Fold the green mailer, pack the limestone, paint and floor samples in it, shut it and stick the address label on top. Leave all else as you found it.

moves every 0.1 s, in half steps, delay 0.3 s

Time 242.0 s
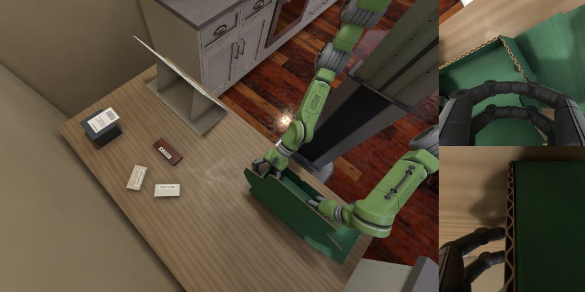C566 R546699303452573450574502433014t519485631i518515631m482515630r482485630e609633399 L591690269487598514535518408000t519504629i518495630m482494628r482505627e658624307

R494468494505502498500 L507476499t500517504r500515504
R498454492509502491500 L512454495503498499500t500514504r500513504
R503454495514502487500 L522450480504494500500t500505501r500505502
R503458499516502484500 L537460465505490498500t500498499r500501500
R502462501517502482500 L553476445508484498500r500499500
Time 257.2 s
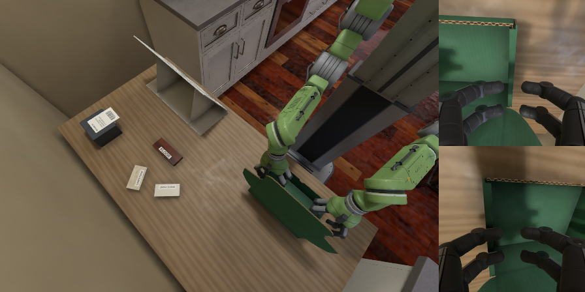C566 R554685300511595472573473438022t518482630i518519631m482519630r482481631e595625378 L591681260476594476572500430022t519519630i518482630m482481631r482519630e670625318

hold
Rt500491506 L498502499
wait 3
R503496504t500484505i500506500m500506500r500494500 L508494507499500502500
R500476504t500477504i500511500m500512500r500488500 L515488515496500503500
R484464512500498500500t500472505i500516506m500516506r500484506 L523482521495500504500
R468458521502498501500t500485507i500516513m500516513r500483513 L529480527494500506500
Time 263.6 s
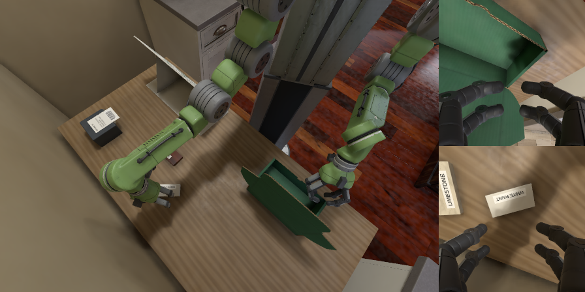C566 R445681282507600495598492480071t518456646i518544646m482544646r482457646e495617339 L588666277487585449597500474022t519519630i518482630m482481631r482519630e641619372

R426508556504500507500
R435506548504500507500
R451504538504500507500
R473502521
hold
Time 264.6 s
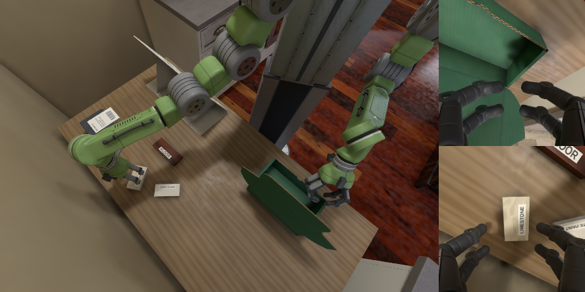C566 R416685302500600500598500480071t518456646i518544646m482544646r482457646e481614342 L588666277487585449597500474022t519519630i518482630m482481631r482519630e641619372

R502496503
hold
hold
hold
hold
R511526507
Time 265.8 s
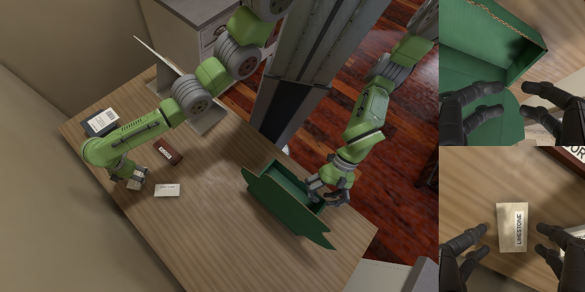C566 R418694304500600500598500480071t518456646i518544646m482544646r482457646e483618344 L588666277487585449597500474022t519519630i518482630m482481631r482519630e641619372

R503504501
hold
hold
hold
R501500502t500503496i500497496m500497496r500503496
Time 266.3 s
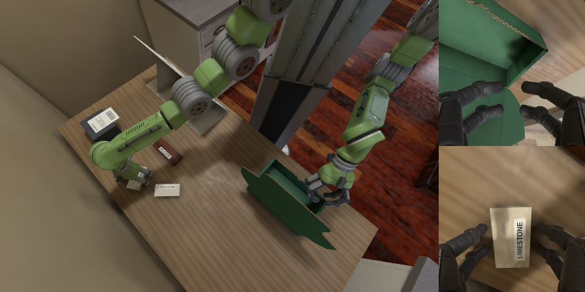C566 R419702304500600500598500480071t518456646i518544646m482544646r482457646e483619343 L588666277487585449597500474022t519519630i518482630m482481631r482519630e641619372

R501504502t500505493i500495493m500495493r500505493
R501504502t500505493i500495493m500496493r500505493
R503504501t500504494i500496493m500496493r500504493
R503504501t500503495i500496493m500496493r500504493
R503504501t500502497i500495493m500495493r500504493
R501502502t500501498i500495495m500495495r500505495
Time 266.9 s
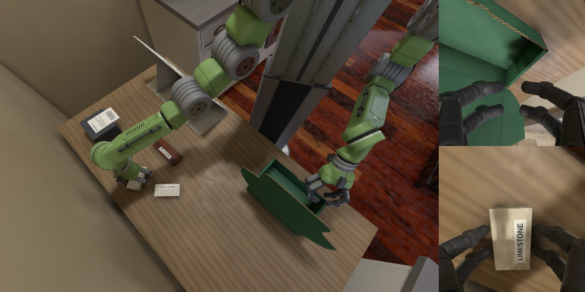C566 R419703305500600500598500480061t518461640i518538640m482538640r482462640e482619343 L588666277487585449597500474022t519519630i518482630m482481631r482519630e641619372

R501500502t500502497i500500501m500500501r500500501
Rt500504500i500497500m500497500r500504500
Rt500505502i500490497m500490497r500511497
R503494501t500510501i500482493m500482493r500518493
R503486501t500511500i500481493m500481493r500519493
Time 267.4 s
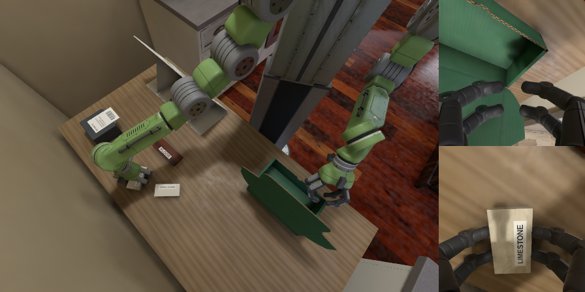C566 R419704304500600500598500480053t518464635i518533632m482534632r482466632e482619343 L588666277487585449597500474022t519519630i518482630m482481631r482519630e641619372

R503466501t500512498i500483494
R501444502m500484495r500520493
R502426503
R502422503
R501448502
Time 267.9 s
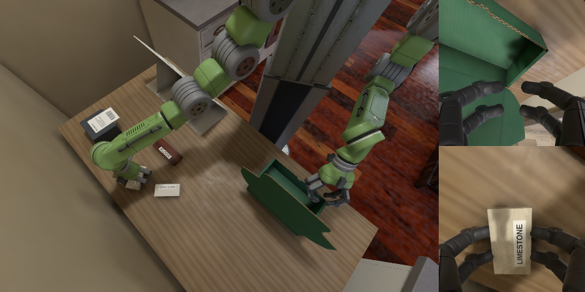C566 R419701304500600500598500480049t518466637i518531632m482531631r482466632e483619344 L588666277487585449597499474022t519519630i518482630m482481631r482519630e641619372

hold
hold
hold
R533494500507500503500 L505500497
R567490501515502509500 L509500492
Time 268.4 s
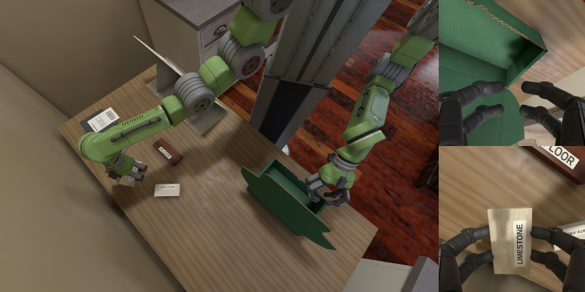C566 R419687305500600500598500480049t518466637i518531632m482532631r482467632e485617345 L588666277487585449597500474022t519519630i518482630m482481631r482519630e641619372

R593488501522504512500 L510500486e487514494
R609486500526506515500 L511498484e485520491
R613488500527506514500e577520510 L508500483e485516491
R613490500527504514500t500512496i500484495m500484496 L508500483e485514491
R613492500527504514500 L505500482e485516491
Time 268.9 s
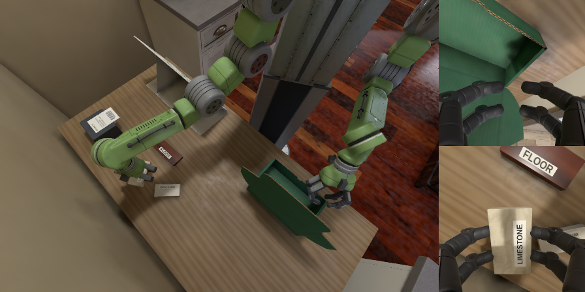C566 R430686305494599509597507479049t518466637i518531632m482532631r482467632e495621346 L589666275487585449597499474022t519519630i518482630m482481631r482519630e639621372

R613490503527506514500 L505500482e486514490
R611488511521508511500 L508500483
R609488519510510508500 L508498483
R606486533498510504500 L509498485
R603484544488512500500 L508498486
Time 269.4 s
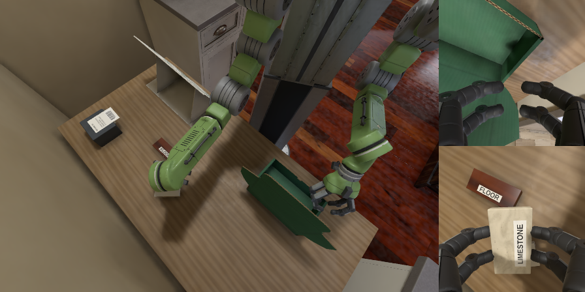C566 R461683305481592534594527479049t518467637i518532632m482532632r482467632e514623349 L590667269487585449597500474022t519519630i518482630m482481631r482519630e635625369

R602484549483514496500 L507500484
R600486550482514497500e532490593 L507500484
R600486550482514497500 L508500483
R601486548482514497500 L507500481
R600486546481514496500e498482591 L504498481
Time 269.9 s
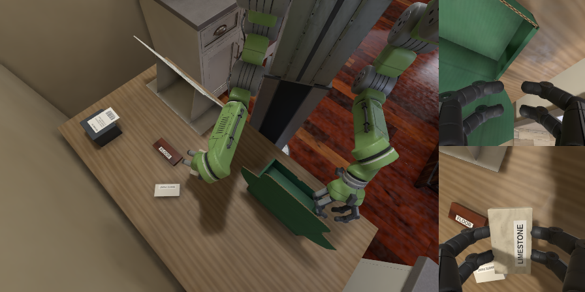C566 R489680314480593532590530468049t518467637i518532632m482532632r482467632e526620367 L592667264487585449597500474022t519519630i518482630m482481631r482519630e631626366

R598486540481514496500e482498580 L507500481e491498486
R595490516485514495500 L507500481e493496488
R590496486489512493500t500512496r500519493 L505500482
R584504454490512492500 L505502482
R582506432492512491500 L506500480
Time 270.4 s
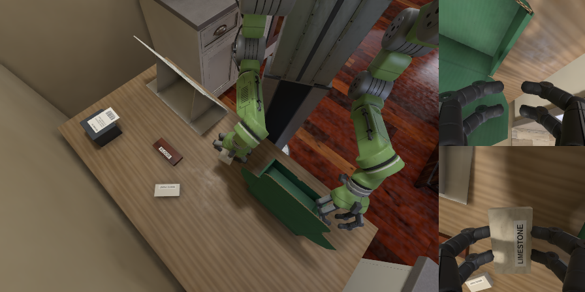C566 R514677325484597517586523454049t518467637i518532632m482532632r482467632e527617393 L594667260487585449597500474022t519519630i518482630m482481631r482519630e629627362

R581506423492510491500 L508500479
R580504421492510491500 L507500481
R580504421492512491500 L507500484
R581504423492512491500 L507498484
R580504424492510491500 L507498484
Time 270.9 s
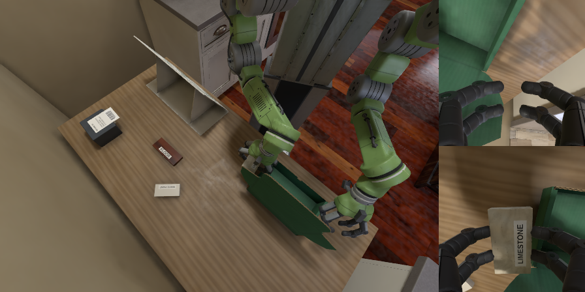C566 R539677313490599508581513442049t518467637i518532632m482532632r482467632e524618382 L596667254487585449597500474022t519519630i518482630m482481631r482519630e626628358

R576504426492510491500 L507500484
R566502435490510492500 L505500485
R552502448491508494500 L504500488
R530500472
R512496493
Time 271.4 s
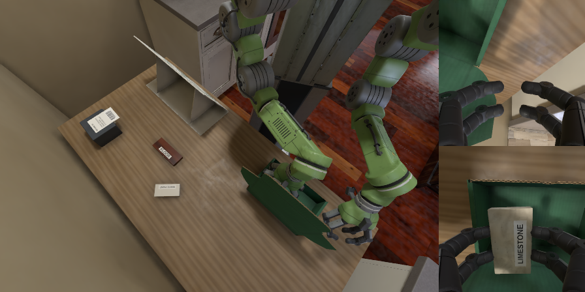C566 R559679294496600504575505434049t518467637i518532632m482532632r482467632e532619360 L597667249487585449597500474022t519519630i518482630m482481631r482519630e625628354

hold
hold
hold
hold
R498500501
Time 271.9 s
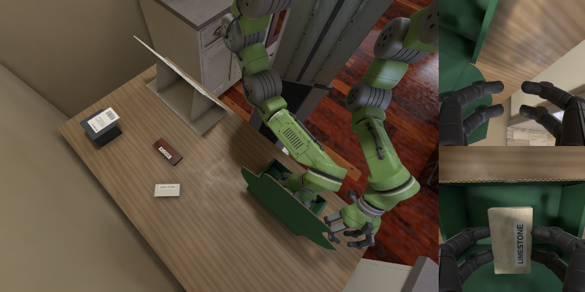C566 R568680285500600500572500431049t518467637i518532632m482532632r482467632e535619354 L598668247487585449597500474022t519519630i518482630m482481631r482519630e624629353

R498500501
hold
hold
R500528504
R500558504
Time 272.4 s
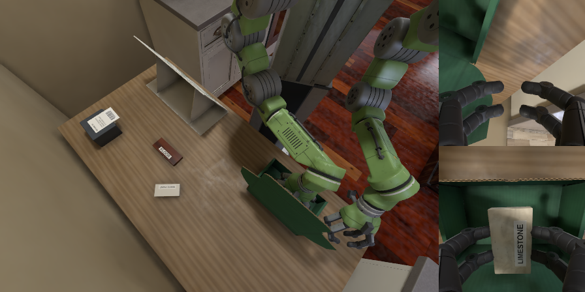C566 R568680284500600500572500431049t518467637i518532632m482532632r482467632e535619354 L598668247487585449597500474022t519519630i518482630m482481631r482519630e624629353

R500574504500500500500
R500574504t500513495m500484496
R500560504
R500542504
R499528503499502498500
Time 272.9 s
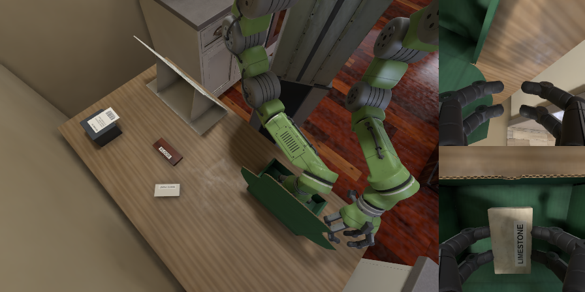C566 R568691285500600500572500431049t518467637i518532632m482532632r482467632e535622354 L598668247487585449597500474022t519519630i518482630m482481631r482519630e624629353

R499520503
R499510503
hold
hold
hold
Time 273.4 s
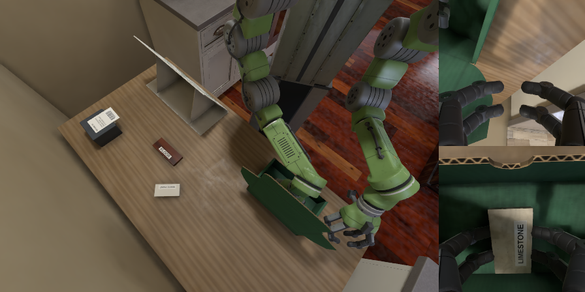C566 R568702285500600500572500430049t518467636i518532632m482533633r482468632e535626353 L598668247487585449597500474022t519519630i518482630m482481631r482519630e624629353

hold
Rt500507498i500491498m500491499r500509498
R500496500t500500499i500499500m500499500r500501500
R500494500t500499501i500500501m500500501r500499501
R499492503t500498503i500501503m500501503r500499503
R499490503t500499503i500501504m500502504r500499504
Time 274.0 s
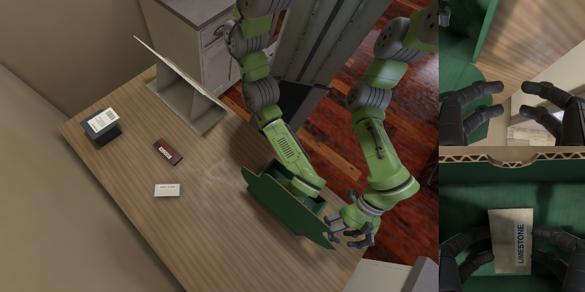C566 R568703285500600500572500430050t518467636i518533633m482533633r482467633e535626354 L598668247487585449597500474022t519519630i518482630m482481631r482519630e624629353

R499488503t500498504i500502504m500502504r500498504
R499476503t500496505i500505507m500505507r500495507
R498458501m500504505
R500442500t500498501r500497503
R501430502i500501501r500499501
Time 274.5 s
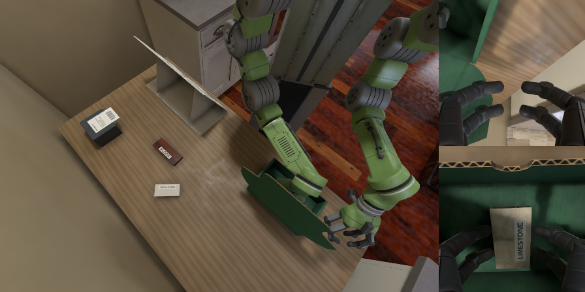C566 R568700285500600500572500430057t518463641i518536638m482537638r482464638e535625354 L598668247487585449597500474022t519519630i518482630m482481631r482519630e624629353

R499426503
R499432503t500498500
R499458503
Rt500499500
R500498500
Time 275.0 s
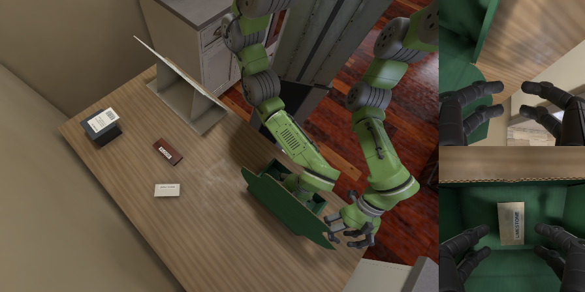C566 R568683285501600499572499430064t518460643i518540643m482541642r482459643e535621355 L598668247487585449597500474022t519519630i518482630m482481631r482519630e624629353

hold
R496498505
R479496523497504502500
R457492541495508503500
R436490559493510504500
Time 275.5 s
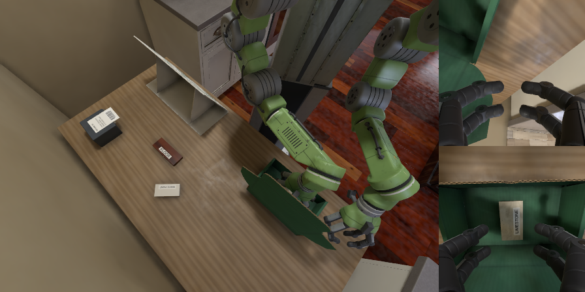C566 R568680285500600500572500430065t518459643i518540643m482541642r482459643e535619355 L598668247487585449597500474022t519519630i518482630m482481631r482519630e624629353

R423490569490512506500
R418490573490514506500e460498598
R418488573491516508500e465504598 Le499500498
R418488573491516508500
R418490573493514507500
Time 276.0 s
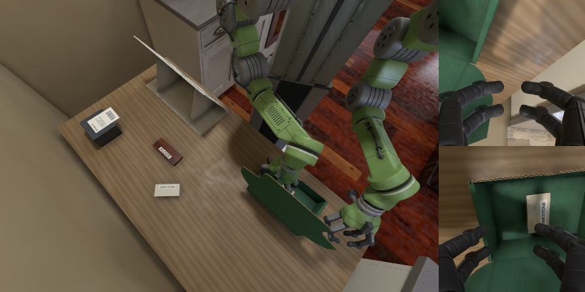C566 R555678297497600494566497425065t518459643i518540643m482541642r482459643e527619371 L598668247486585449597500474022t519519630i518482630m482481631r482519630e624629353

R418490573493514507500
R419490574491516508500
R419490574490516506500
R418490568491516508500
R420490550495516508500
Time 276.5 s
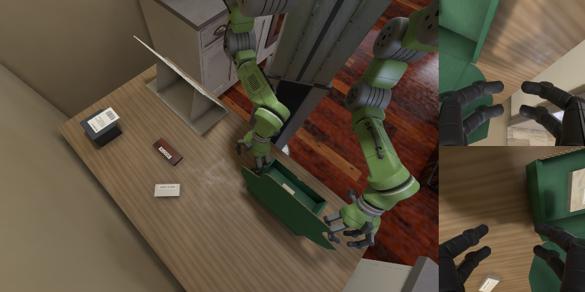C566 R531674318490598485554493416065t518459643i518540643m482541642r482459643e520616399 L598667247487585449597500474022t519519630i518482630m482481631r482519630e624629353

R423494527501516509500
R427500485510516508500
R430502445517516508500
R429504421523518507500
R430504412525518506500
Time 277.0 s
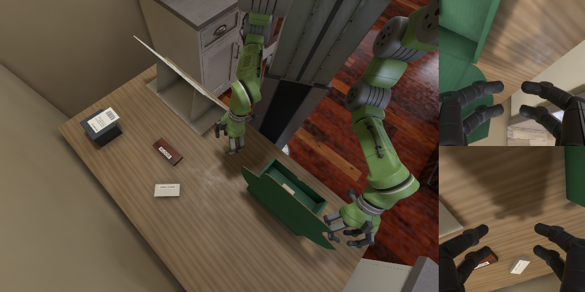C566 R509672331482597483542492410065t518459643i518540643m482540642r482459643e536616417 L598667248487585449597500474022t519519630i518482630m482481631r482519630e624629353

R431502409523516507500
R432500410523516507500
R431504420519518504500
R426510431512518500500
R418520448499516491500
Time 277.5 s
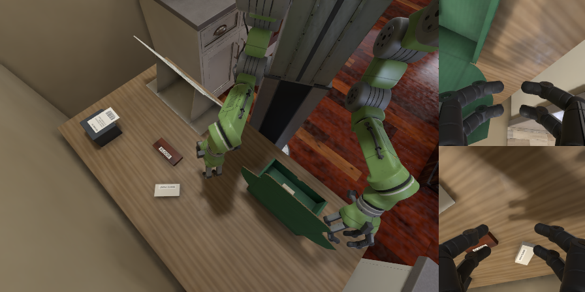C566 R490673309476597507527514405065t518459643i518540643m482540642r482459643e531626381 L598667247487585449597500474022t519519630i518482630m482481631r482519630e624629353

R408528466488516484500
R402534479478518481500
R402536483476516480500
R414532488478514483500
R433524490483512487500
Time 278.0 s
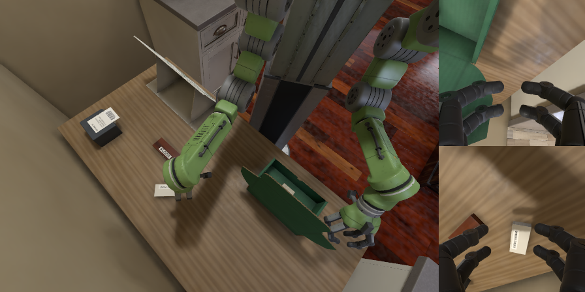C566 R467678294487598514512516402065t518459643i518540643m482540642r482459643e517625352 L598668247487585449597500474022t519519630i518482630m482481631r482519630e624629353

R464514495489506493500
hold
R502500503
hold
hold
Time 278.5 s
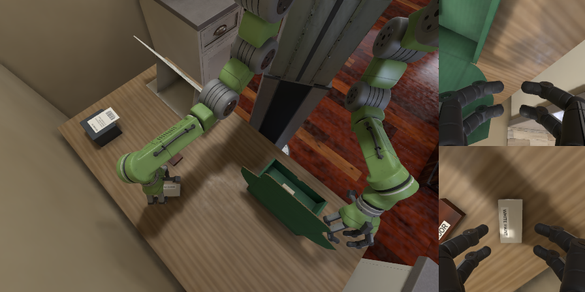C566 R450685290501600501503501400065t518459643i518540643m482540642r482459643e503623346 L598667247487585449597500474022t519519630i518482630m482481631r482519630e624629353

hold
R503500501
hold
hold
hold
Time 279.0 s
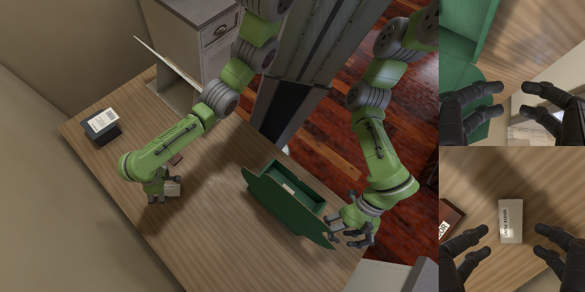C566 R450685291500600500503500400065t518459643i518540643m482540642r482459643e504624346 L598667247487585449597500474022t519519630i518482630m482481631r482519630e624629353

R508528505
R511558507
R509562506
R504552502
R504544502
R502532503
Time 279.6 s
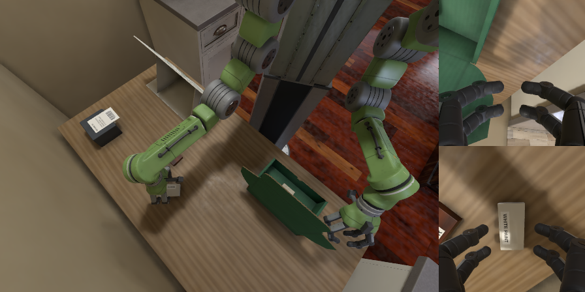C566 R452691291500600500503500400065t518459643i518540643m482540642r482459643e505626347 L598667247487585449597500474022t519519630i518482630m482481631r482519630e624629353

R501516502
R501504502
hold
hold
hold
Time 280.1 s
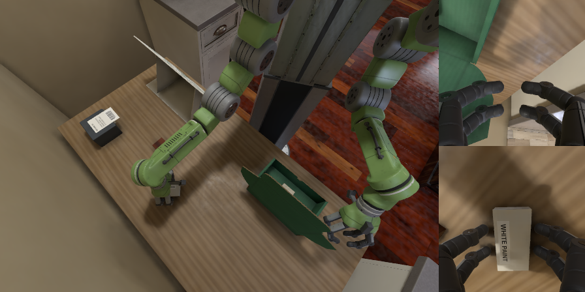C566 R452702292500600500503500400065t518459643i518540643m482540642r482459643e504628347 L598667247487585449597500474022t519519630i518482630m482481631r482519630e624629353

hold
R503502501t500504494i500496493m500495493r500505493
R503504501t500505493
R501506502t500504494i500496493m500496493r500504493
R501506502t500502496i500496493m500496493r500504493
R501506502t500501498i500495495m500496495r500504495
